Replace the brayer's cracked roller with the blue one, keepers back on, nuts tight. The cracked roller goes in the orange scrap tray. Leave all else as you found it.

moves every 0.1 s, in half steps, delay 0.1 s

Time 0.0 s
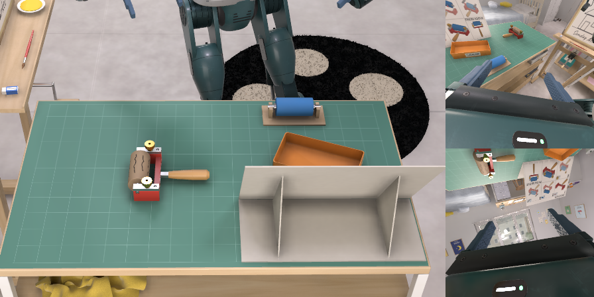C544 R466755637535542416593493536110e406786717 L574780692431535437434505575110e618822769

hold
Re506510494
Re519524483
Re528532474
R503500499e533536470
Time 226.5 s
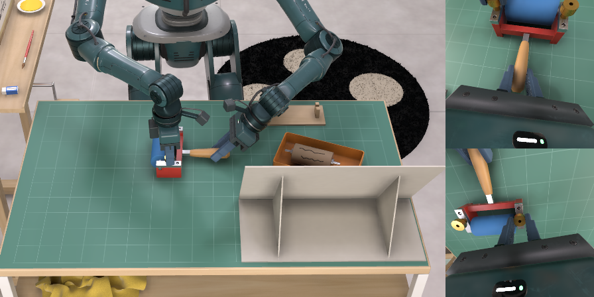C544 R472824575501600500491500400023e421774629 L500837592433573487501518598025e575803664

R500500500500566500500
R500500500498524499500
hold
hold
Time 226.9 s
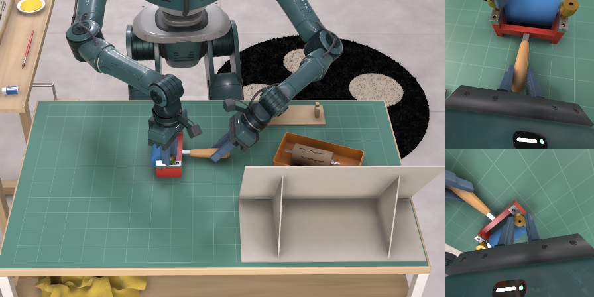C544 R472824575501600500453500412023e421774629 L500837592433573487501518598025e575803664

R500500500500500500510
R500500500500500500509
hold
hold
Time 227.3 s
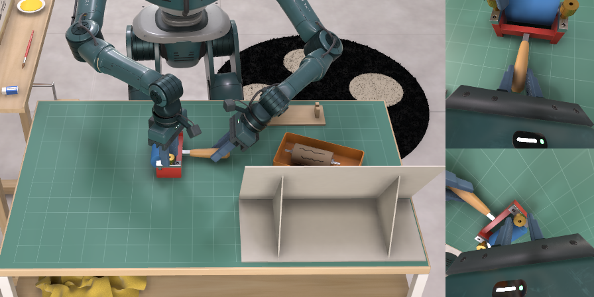C544 R473824575501600500453500412032e421774629 L500837592433573487501518598025e575803664

R500500500500492500500
R500500500500454500500
R500500500500414500500
R500500500500394500500
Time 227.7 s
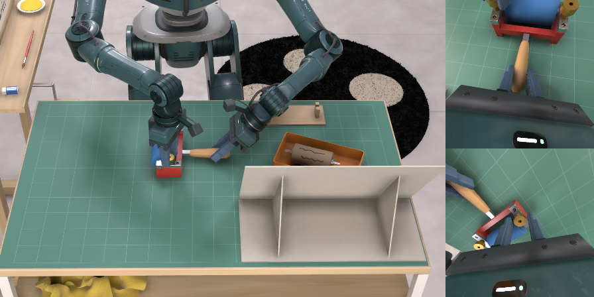C544 R472824575501600500466500406032e421774629 L500837592433573487501518598025e575803664

R500498500500390500500
R500498500500390500500
R500500500500390500500
R500500500500390500500
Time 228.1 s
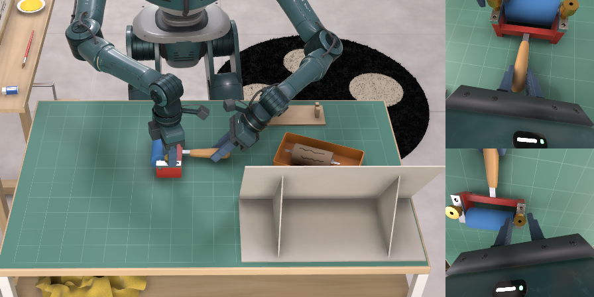C544 R473824575501600500552500414032e421772629 L500837592433573487501518598025e575803664

R500500500500388500500
R500500500502388501500
R500500500502390501500
R500498500500390500500
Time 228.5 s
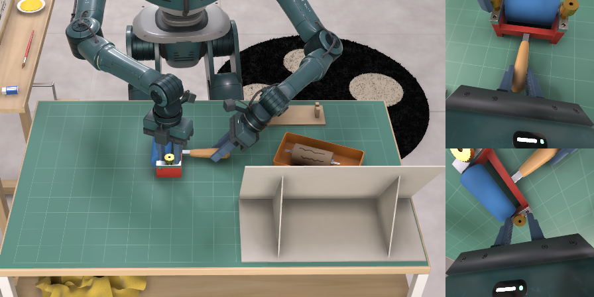C544 R473824575500600501598500480032e422771629 L500837592433573487501518598025e575803664

R500498500500390500500
R500500500500390500500
R500500500500390500500
R498500499500390500500
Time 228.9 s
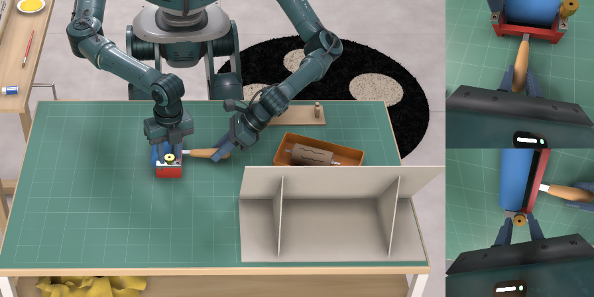C544 R473824575499600500582500557032e421771629 L500837592433573487501518598025e575803664

R500500500500388500500
R500500500502388501500
R500500500502390501500
R500500500503390499500
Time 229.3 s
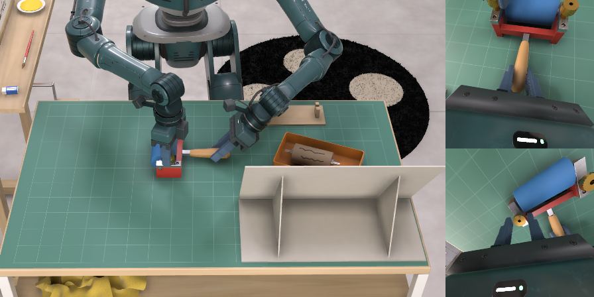C544 R472824575499600500524501597032e421770629 L500837592433573487501518598025e575803664

R500500500501390498500
R500500500500388500500
R500500500500388500500
R500500500502388501500
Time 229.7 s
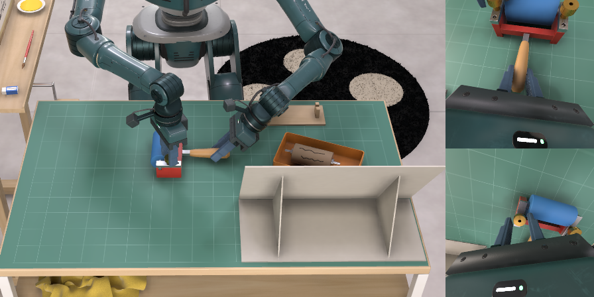C544 R472824575500600499437500578032e420770629 L500837592433573487501518598025e575803664

R500500500500390500500
R502500501500390500500
R500500500500390500500
R500500500502390501500
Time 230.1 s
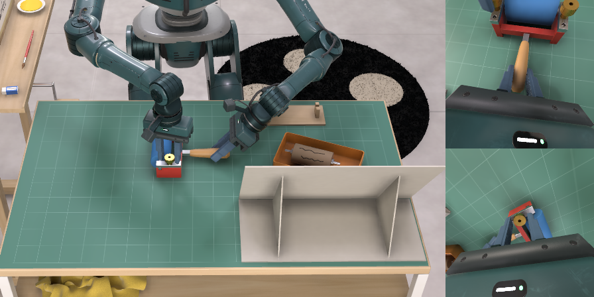C544 R472824575500600499400500508032e420769629 L500837592433573487501518598025e575803664

R500500500502396501500
R502500501500434500500
R500500500500476500500
hold
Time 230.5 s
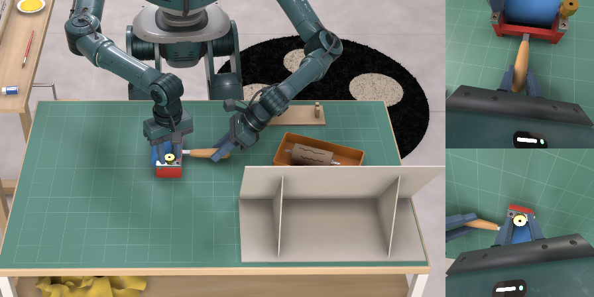C544 R473824576501600499413500450032e420769629 L500837592433573487501518598025e575803664

hold
R501500498500500500468
hold
hold
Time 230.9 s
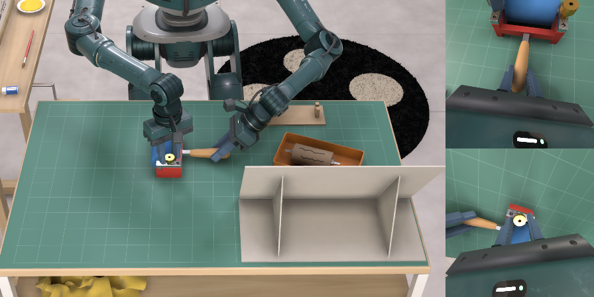C544 R472824575500600500413500450026e420769629 L500837592433573487501518598025e575803664

R500500500
R500500500500508500500
R500500500500546500500
R500500500498584499500
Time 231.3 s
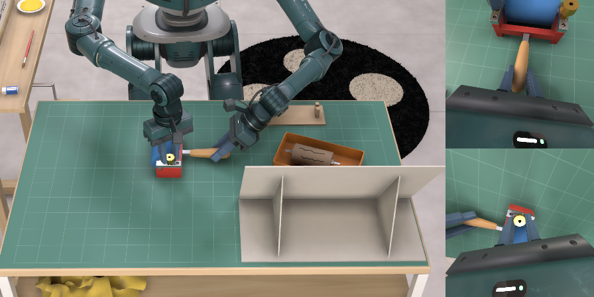C544 R472824575500600500411500455023e421769629 L500837592433573487501518598025e575803664

R500500500498604499500
R500500500500608500500
R500500500500608500500
R500500500500608500500
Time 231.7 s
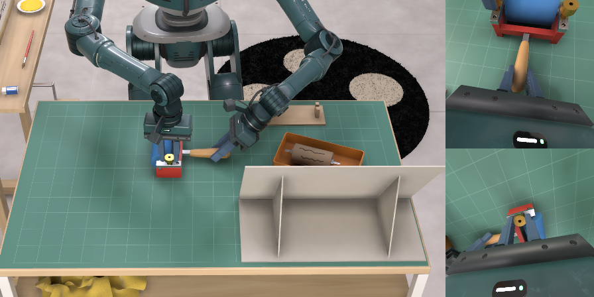C544 R472824575500600500404500529023e421769629 L500837592433573487501518598025e575803664

R500500500500608500500
R500500500498608499500e497510501
R500500500497608501500
R500500500500610500500
